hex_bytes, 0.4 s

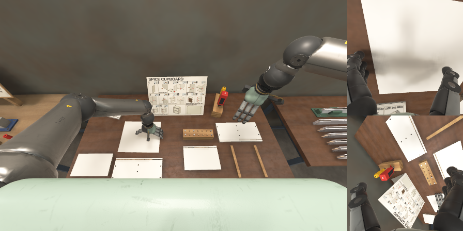R 346 492 379, 7 97 25, -43 25 -86, 126, tips 0 -92 134, 23 90 136, 0 90 136, -23 90 136. L -171 834 370, -11 99 0, -99 -11 2, 126, tips 0 91 135, 23 -89 137, 0 -89 137, -23 -89 137. Base. Head 0 57. Camera 856, 0 84 54, 100 0 0

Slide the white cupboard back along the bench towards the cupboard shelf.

7FB8017FF8008008000008008008008008008008008008008008008008047FE8427F980A802000800800800800800800800800800800800800800800800800800
